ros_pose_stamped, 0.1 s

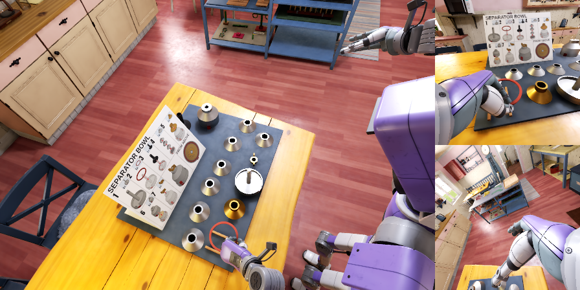R 357 -334 1405, 84 14 -52, -3 -95 -30, 96, tips 15 -12 123, 21 106 124, 4 106 125, -13 107 122. L 406 240 999, 16 -47 -87, -96 -30 -1, 0, tips 15 -38 124, 16 -55 125, 7 -44 67, -10 -41 59. Base. Camera 302 387 1874, 36 -42 -84, -83 -55 -8
right_pose: {position: {x: 0.3569, y: -0.3341, z: 1.4047}, orientation: {x: -0.869, y: 0.085, z: -0.471, w: 0.128}}
right_gripper: {position: 0.0960}
right_thumb: {thumb_x: 0.0149, thumb_y: -0.0120, thumb_z: 0.1231}
right_index: {index_x: 0.0211, index_y: 0.1056, index_z: 0.1242}
right_middle: {middle_x: 0.0039, middle_y: 0.1063, middle_z: 0.1253}
right_ring: {ring_x: -0.0125, ring_y: 0.1067, ring_z: 0.1216}
left_pose: {position: {x: 0.4056, y: 0.2398, z: 0.9993}, orientation: {x: 0.777, y: -0.575, z: 0.211, w: 0.148}}
left_gripper: {position: 0.0000}
left_thumb: {thumb_x: 0.0152, thumb_y: -0.0384, thumb_z: 0.1239}
left_index: {index_x: 0.0163, index_y: -0.0551, index_z: 0.1246}
left_middle: {middle_x: 0.0065, middle_y: -0.0438, middle_z: 0.0668}
left_ring: {ring_x: -0.0101, ring_y: -0.0412, ring_z: 0.0586}
base: {forward: 0.0000, left: 0.0000, turn_left: 0.000}

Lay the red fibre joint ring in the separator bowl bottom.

right_pose: {position: {x: 0.3572, y: -0.3341, z: 1.4045}, orientation: {x: -0.869, y: 0.085, z: -0.471, w: 0.128}}
left_pose: {position: {x: 0.4090, y: 0.2037, z: 1.0331}, orientation: {x: 0.755, y: -0.602, z: 0.215, w: 0.147}}
left_thumb: {thumb_x: 0.0155, thumb_y: -0.0436, thumb_z: 0.1223}
left_index: {index_x: 0.0165, index_y: -0.0503, index_z: 0.1227}
left_middle: {middle_x: 0.0065, middle_y: -0.0438, middle_z: 0.0651}
left_ring: {ring_x: -0.0101, ring_y: -0.0417, ring_z: 0.0580}
